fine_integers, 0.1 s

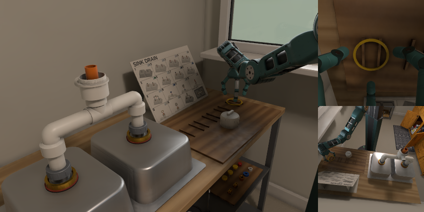R 633 -2 58, 0 0 -100, -17 99 0, 87, tips 0 -52 152, 45 26 152, -45 26 152. Base. Camera -461 506 553, 90 -10 -43, -13 -99 -4
63313,-166,5805,-2710,31292,19,8732,0,-5224,15212,4491,2593,15223,-4483,2589,15225,0,0,0

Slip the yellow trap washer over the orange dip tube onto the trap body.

63240,-227,4595,-2713,31294,18,8775,0,-5240,15212,4525,2604,15225,-4517,2600,15226,0,0,-1
